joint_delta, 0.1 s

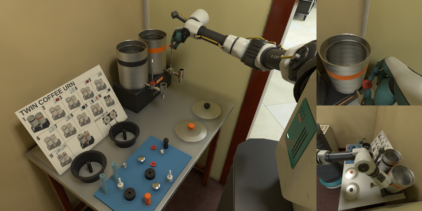R joints 19 64 63 42 -55 61, 451 -754 295, 40 13 -91, 30 -95 0, 11, tips 16 26 106, 18 59 109, 6 45 63, -10 43 56, -22 42 51. Torso joints 450. Base. Camera 249 350 833, 18 -75 -64, -97 -24 1

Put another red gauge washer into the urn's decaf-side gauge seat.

R494484487490520498489t500503498i501493496m500499500r500500500l501499501
